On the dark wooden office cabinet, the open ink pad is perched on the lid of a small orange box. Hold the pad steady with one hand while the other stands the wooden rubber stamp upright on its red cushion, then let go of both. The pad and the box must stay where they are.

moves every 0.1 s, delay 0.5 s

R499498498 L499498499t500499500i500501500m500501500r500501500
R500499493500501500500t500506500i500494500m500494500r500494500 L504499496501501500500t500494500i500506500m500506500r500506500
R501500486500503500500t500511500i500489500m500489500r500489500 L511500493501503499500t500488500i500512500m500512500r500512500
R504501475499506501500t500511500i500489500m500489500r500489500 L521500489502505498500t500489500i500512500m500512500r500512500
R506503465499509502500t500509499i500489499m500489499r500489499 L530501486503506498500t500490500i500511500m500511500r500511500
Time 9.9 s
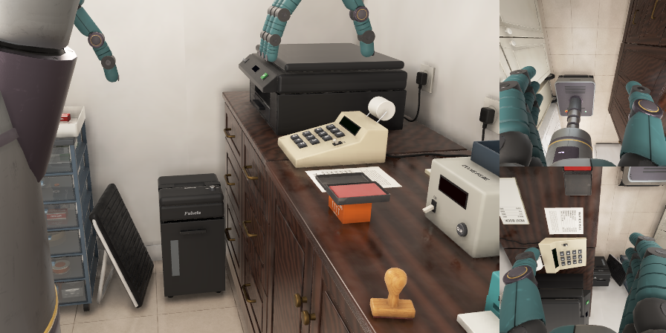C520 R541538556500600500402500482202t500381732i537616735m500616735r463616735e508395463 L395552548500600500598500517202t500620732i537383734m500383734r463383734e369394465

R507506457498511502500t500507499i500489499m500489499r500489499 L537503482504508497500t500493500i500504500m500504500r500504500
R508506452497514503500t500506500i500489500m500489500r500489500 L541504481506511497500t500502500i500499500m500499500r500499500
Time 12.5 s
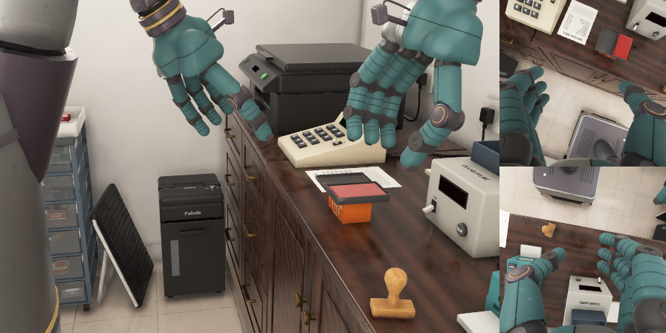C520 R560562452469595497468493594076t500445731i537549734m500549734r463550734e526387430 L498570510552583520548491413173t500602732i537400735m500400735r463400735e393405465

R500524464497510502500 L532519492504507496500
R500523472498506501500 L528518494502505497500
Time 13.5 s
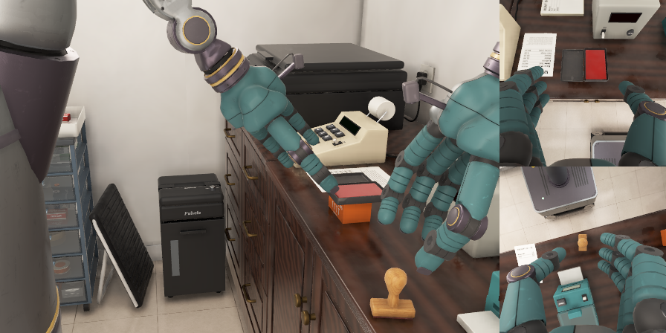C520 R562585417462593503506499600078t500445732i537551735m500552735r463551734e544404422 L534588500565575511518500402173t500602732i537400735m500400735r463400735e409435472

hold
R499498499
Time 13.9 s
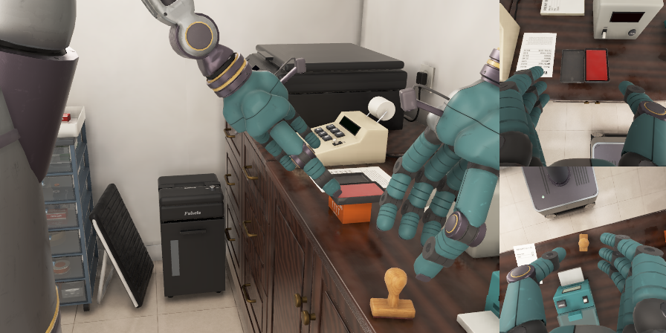C520 R562587417463593503506500600078t500445732i537551735m500552735r463551734e545405422 L535590500566574512518500402173t500602732i537400735m500400735r463400735e410437472

hold
hold
hold
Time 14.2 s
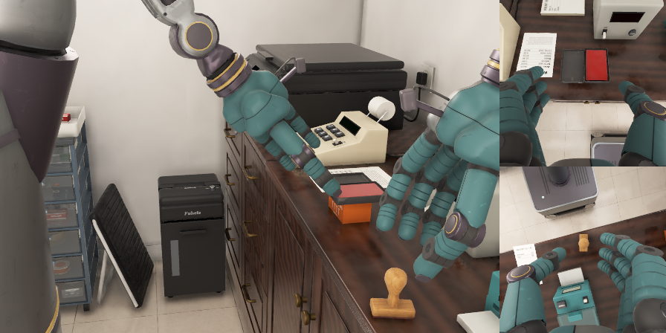C520 R562587417463593503506500600078t500445732i537551735m500552735r463551734e545405422 L535590500566574512518500402173t500602732i537400735m500400735r463400735e411437472

hold
R497506500t500503500i500497500m500497500r500498500 L505504498t500498500i500501500m500501500r500501500
R494514501t500508500i500492500m500492500r500492500 L511509498t500495500i500504500m500504500r500504500
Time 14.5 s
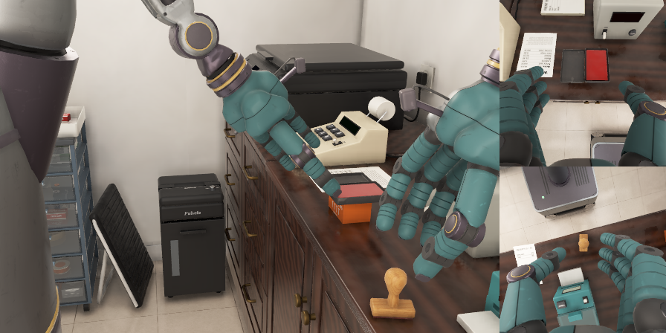C520 R562586417463593503506500600078t500445732i537551735m500552735r463551734e545405422 L535589500566574512518500402173t500602732i537400735m500400735r463400735e410436472

R491521501t500512500i500487500m500487500r500488500 L516515498
R491523501t500512500m500489500r500488500 L518516499i500504500m500504500r500504500
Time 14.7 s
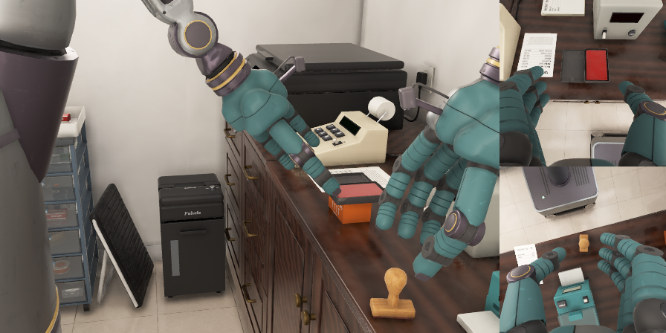C520 R562586416463593503506500600078t500445732i537551735m500552735r463551734e545404422 L535589500566574512518500402173t500602732i537400735m500400735r463400735e410436472

R491520500t500507498i500497499m500496499r500497499 L515515499i500503500m500503500r500503500
R493515500t500502500i500498500m500498500r500499500 L511511500501500499500t500501500i500501500m500501500r500501500
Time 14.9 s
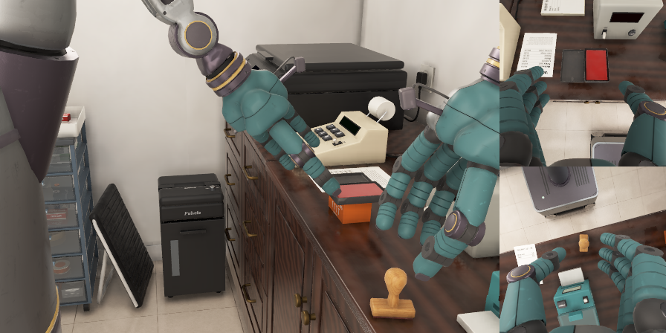C520 R562586417463593503506500600078t500445732i537551735m500552735r463551734e545405422 L535589500566574512518500402173t500602732i537400735m500400735r463400735e410436472

R494509500t500504499i500498499m500498499r500499500 L507506500t500492502i500505501m500505501r500505501
R496504499t500511498i500493499m500493499r500494499 L504503500t500501500i500500499m500500499r500500499
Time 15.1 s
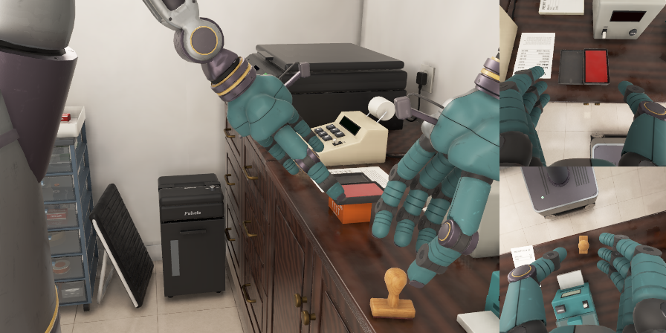C520 R560591417463593503506500600070t500449732i537547735m500547735r463548735e546407423 L538592500566574512518500402169t500599732i537402735m500402735r463402735e412439472

R498500499t500501500i500499500m500499500r500501500 Lt500493501i500504501m500504501r500504501
R499499499t500506499i500496500m500496500r500497500 Lt500502498i500499499m500499499r500499499
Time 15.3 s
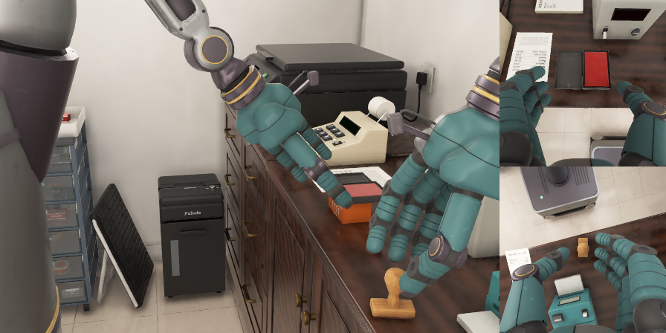C520 R558596417462593502506500600055t500456732i537540735m500540735r463540734e548411423 L542597500565575511518499402165t500597732i537404735m500404735r463404735e415444472

Rt500496501i500502501m500502501r500500501 L499498499t500501499i500499500m500499500r500499500
Rt500497501 Lt500503499
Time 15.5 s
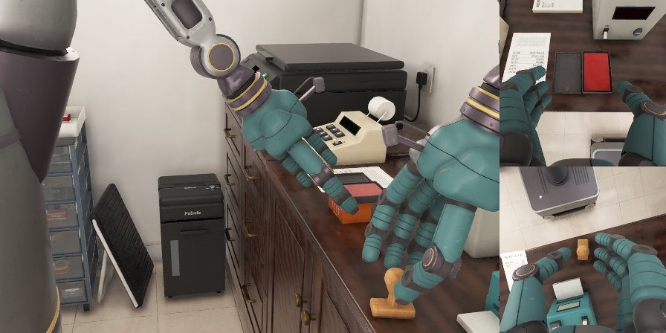C520 R557600418462593502506500600054t500458731i537540734m500540735r463541734e550413424 L545599500566575512518500402164t500598732i537405735m500405735r463405735e416448472

Rt500500501i500498500m500498500r500499500 Lt500499500i500502500m500502500r500502500
Rt500507501i500492500m500492500r500493500 Lt500492500i500509500m500509500r500509500
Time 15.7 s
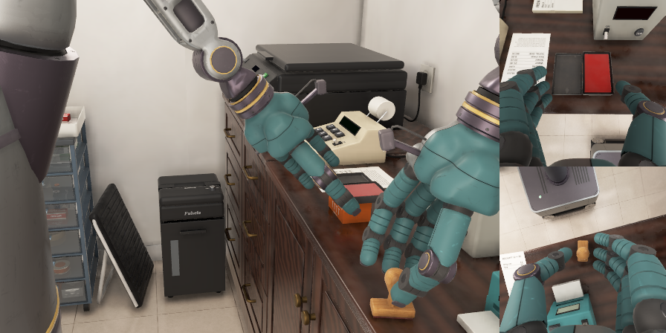C520 R556600418463593503506500600045t500463731i537536734m500536734r463538734e550414424 L546600501566574512518500402159t500595733i537407735m500407735r463407735e417450471

Rt500511500i500488500m500488500r500488500 Lt500488500i500512500m500512500r500512500
Rt500512500i500488500m500488500r500488500 Li500512500m500512500r500512500
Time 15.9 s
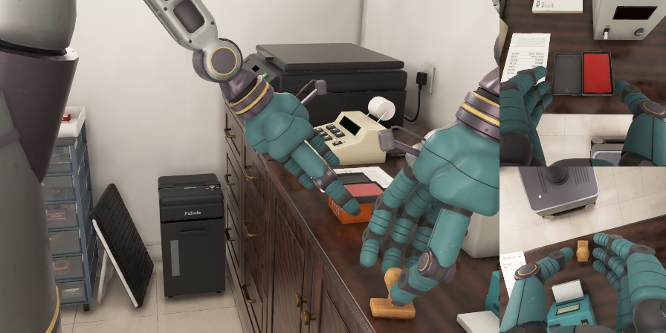C520 R556601418463593503506500600044t500463731i537536734m500536734r463538734e550414424 L546600501566574512518500402158t500594733i537408735m500408735r463408735e417450471

Rt500506500i500499500m500499500r500494500 Lt500493500i500505500m500505500r500505500
Rt500502499i500500499m500499499r500501499 Lt500506500i500499500m500501500r500499500
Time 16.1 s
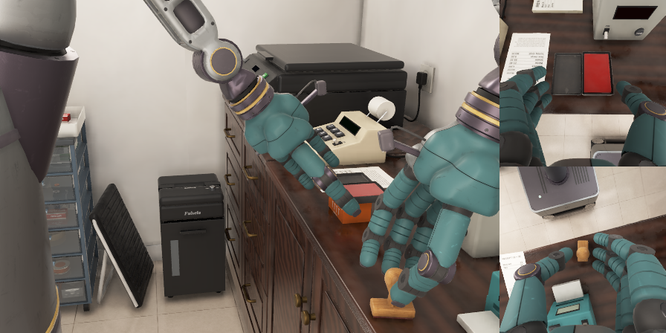C520 R556601418463593503506500600047t500461731i537537735m500537735r463537735e550414424 L546600501566574512518500402161t500596732i537407735m500407735r463407735e418450471

Rt500503498i500500499m500497498r500501499 Lt500504500i500499500m500501500r500499500
Rt500505498i500497499m500494498r500500499 Lt500500501i500501500m500503500r500501500
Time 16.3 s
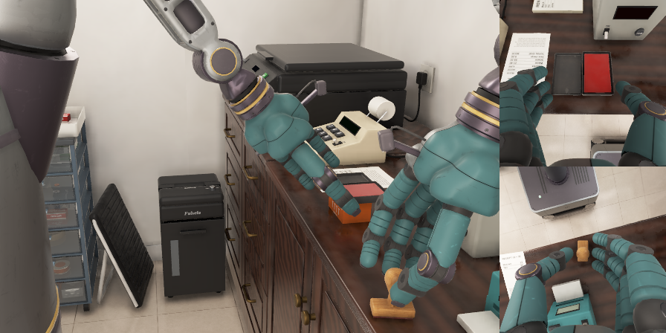C520 R556601418463593503506500600040t500464732i537532735m500532735r463534734e550414424 L546600501566574512518500402152t500592732i537412735m500412735r463412735e418450471

R499497499m500495499 Lt500492500i500507500m500507500r500507500
R499492499m500495499r500498500 Lt500491500i500507500m500508500
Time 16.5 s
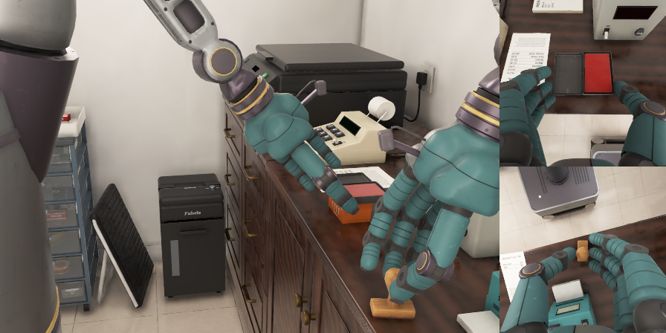C520 R556601418463593503506500600028t500470732i537525735m500527735r463526735e550414424 L546600501566574512518500402141t500587732i537419735m500417734r463419735e418450471

R499485499i500498500m500494499 Lt500492500i500506500m500508500r500506500
R499476501t500504499 Lt500493500i500504500m500509500r500504500
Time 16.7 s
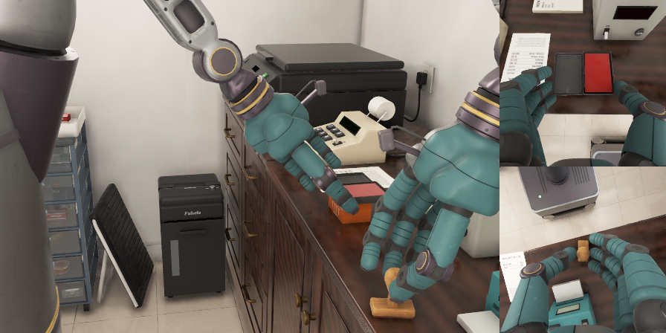C520 R556601418463593503506500600029t500471732i537527734m500528735r463527734e550414424 L546600501566574512518500402144t500589732i537418735m500417734r463418735e418450471

R499468505500499500500m500493498r500499500 Lt500493500i500503500m500510500r500503500
R500463515500498500500t500505499 Lt500492500i500503500m500511500r500503500
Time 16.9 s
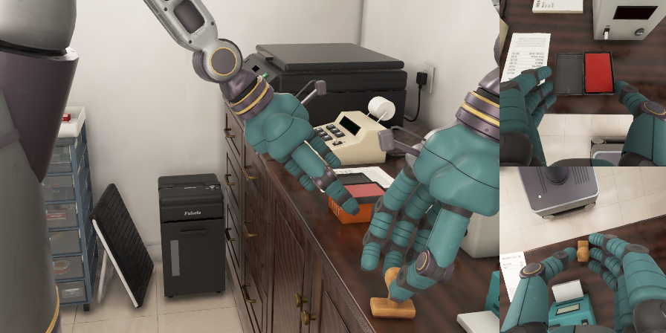C520 R556601418463593503506500600028t500472731i537525734m500528734r463527734e550414424 L546600501566574512518500402143t500589733i537419735m500418734r463419735e417450471

R500462525500497501500i500499500r500499500 Lt500494500m500509500
R501468535499496501500 Lt500496500i500501500r500501500
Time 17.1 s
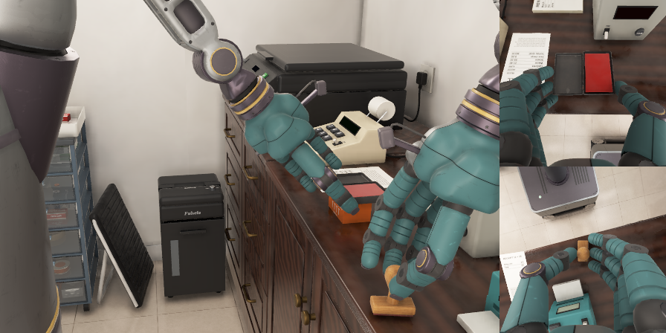C520 R556599418463593503506500600028t500472731i537524734m500528735r463526734e550414424 L546600501566574512518500402140t500587732i537424735m500418734r463424735e418450471

R501475541499495501500m500493498 Lt500497500i500499500m500508501r500499500
R501482545500495502500 Lt500498500i500498500
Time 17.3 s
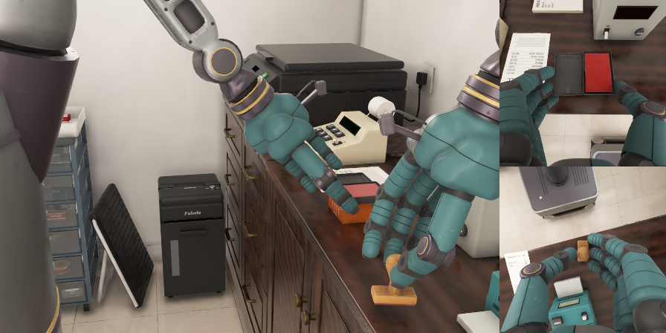C520 R556591419463593503506499600027t500472731i537523734m500528735r463525734e546406423 L546600501566574512518500402140t500586732i537426735m500418734r463426735e417450471

R501486547500495501500 Lr500498500
R502489547500495501500 Lm500507500
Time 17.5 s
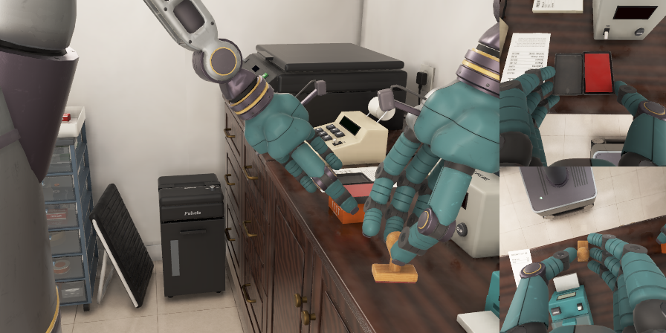C520 R556585422464593503505499600027t500472731i537523734m500528735r463525734e543403424 L546600501566574512518500402139t500586732i537427735m500418734r463427735e417450471

R501491548500495500500 Lt500497500i500499500m500506500
R501493548501495500500e496511525 Lr500499500
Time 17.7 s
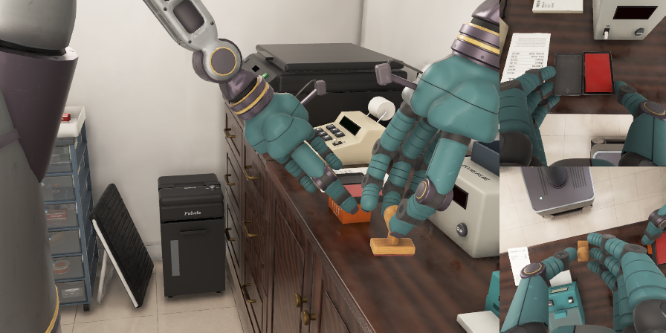C520 R557579430464593501502500600027t500472732i537522734m500528735r463524734e539398426 L546600501566574512518500402140t500587732i537428735m500418734r463428735e417450471

R500496549501495500500 Li500499500
R501498548501495500500
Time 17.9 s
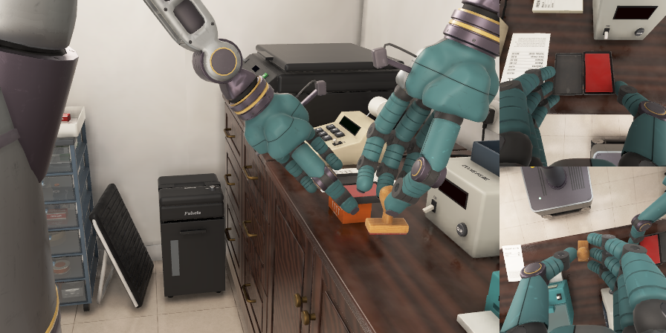C520 R557576440463593499498500600027t500472732i537522734m500528735r463524734e536396430 L546600501566574512518500402140t500587732i537427735m500419734r463427735e418450471

R501499547501496500500
R501501545501497500500 Lt500497500r500499500
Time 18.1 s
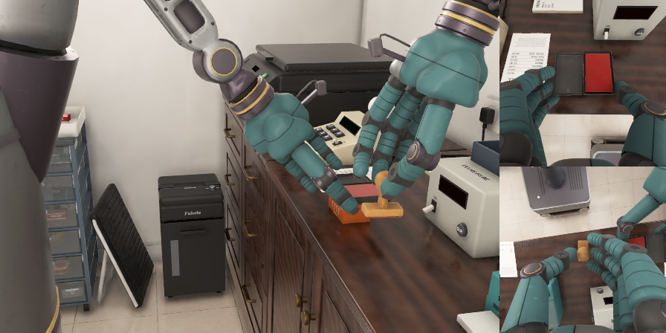C520 R557574450463593497494501600027t500472732i537522734m500528735r463524734e534397434 L546600501566574512518500402140t500588732i537426735m500419734r463426735e418450471

R500503542501497499500
R500505535502498499500
